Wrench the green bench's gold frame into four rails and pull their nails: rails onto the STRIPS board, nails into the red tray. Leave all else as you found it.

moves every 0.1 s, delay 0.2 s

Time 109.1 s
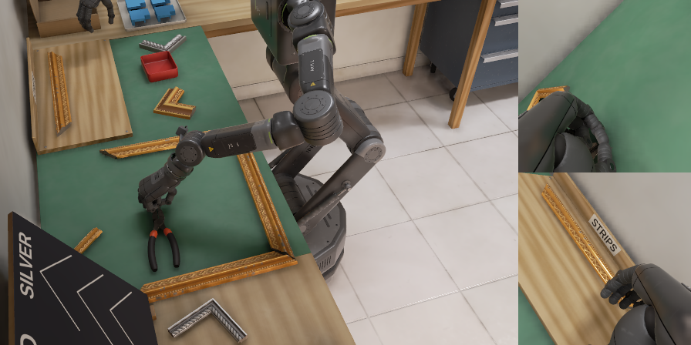C543 R368741685500600500426500433061t515509624i521585625m504584625r487585622l472587609e441689757 L432775513500600500598500519000t517461606i519449607m506456567r490458559l478459554e530701510

Li500502499
L501499500i500501499
L501499499500501500500t500502500i499497500m500500502r500500502l500500502
L501498498500502500500t500506500i499490500m500500505r500501505
L502498498500502500500t500509501i498488500m500500505
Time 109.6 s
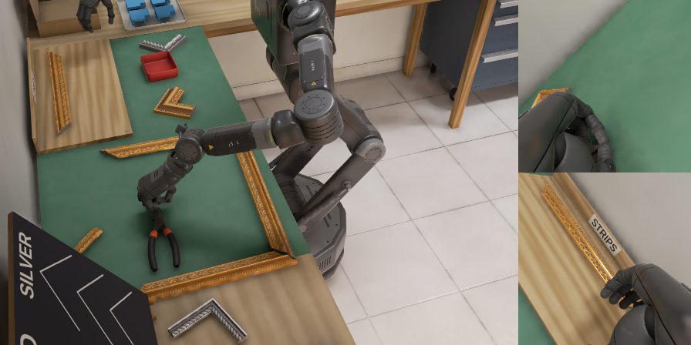C543 R368741685500600500426500433061t515509624i521585625m504584625r487585622l472587609e441689757 L432774513500600500598500519000t517461606i519449608m506456567r490458560l479459554e530701510

L502500498500502500500i499491500m500500505r500501503l500500502
L501503498t500503500m500500502r500500502
L501505499m500500501l500500502
L501506501
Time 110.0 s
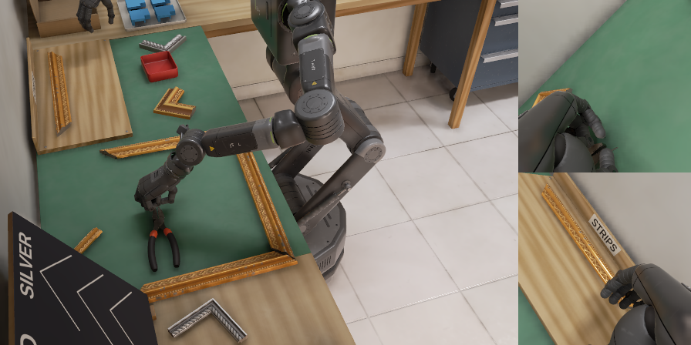C543 R368741685500600500426500433061t515509624i521585625m504584625r487585622l472587609e441689757 L432774512500600500599500516007t517469607i518437607m507456573r490460565l479460557e531701510

L500506501l500501501
L500506501
L500505500
L501503500l501501501
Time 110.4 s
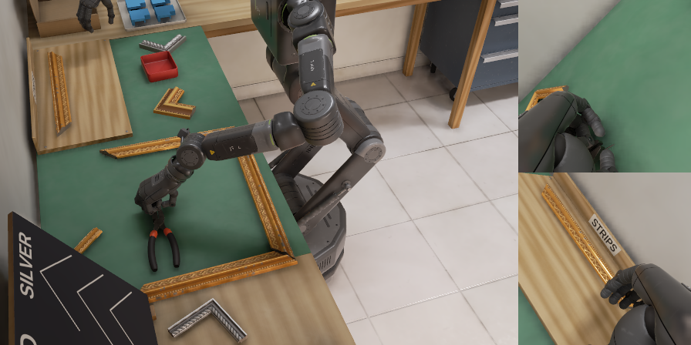C543 R368741685500600500426500433061t515509624i521585625m504584625r487585622l472587609e441689757 L432777511500600500599500516008t517469607i518436608m507456574r490459566l478460559e530702510

hold
hold
hold
Lt500496500i500504501
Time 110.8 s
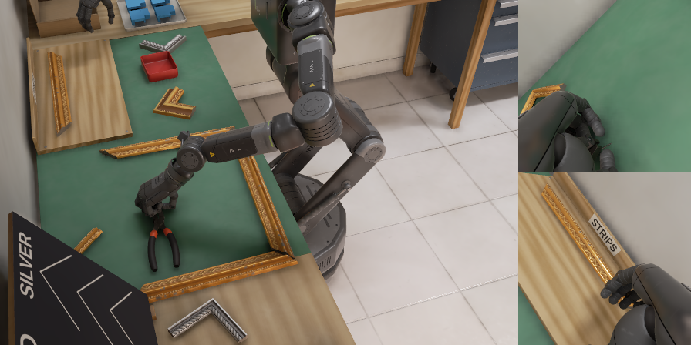C543 R368741685500600500426500433061t515509624i521585625m504584625r487585622l472587609e441689757 L432778511500600500599500516008t517469606i518436607m507456574r490459566l479461560e530702510

Lt500495500
Li500505500
Li500505500
Li500505500
Lt500499500i500505500
